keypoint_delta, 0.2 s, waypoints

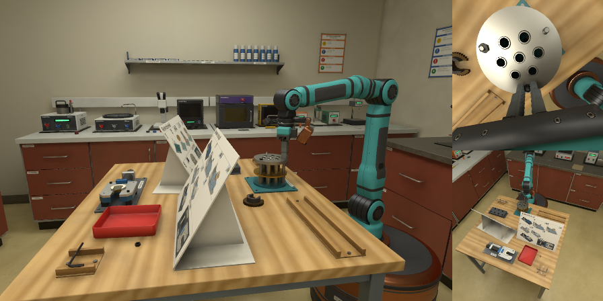R 238 277 1078, 0 100 0, 38 0 92, 12. Base. Camera 1262, 0 23 97, 100 0 0

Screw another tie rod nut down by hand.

R499500500502500512498500487 B500500500
